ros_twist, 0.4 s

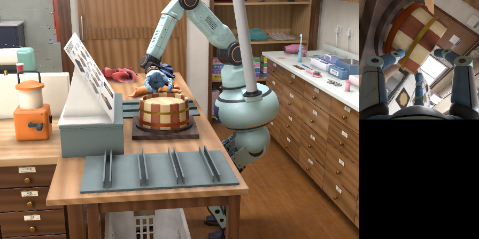R 314 446 127, -20 92 -34, -8 33 94, 70, tips 0 -43 147, 38 22 147, -38 22 147. Base. Camera 241 2423 633, -1 -95 -30, -100 1 0

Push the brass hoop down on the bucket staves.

twist: {linear: {x: 0.000, y: 0.003, z: -0.003}, angular: {x: 0.00, y: 0.00, z: 0.00}}
gripper: {position: 0.068}
thumb: {thumb_x: 0.000, thumb_y: -0.005, thumb_z: 0.001}
index: {index_x: 0.007, index_y: 0.004, index_z: 0.001}
middle: {middle_x: -0.007, middle_y: 0.004, middle_z: 0.001}
cmd_vel: {linear: {x: 0.000, y: 0.000}, angular: {z: 0.000}}
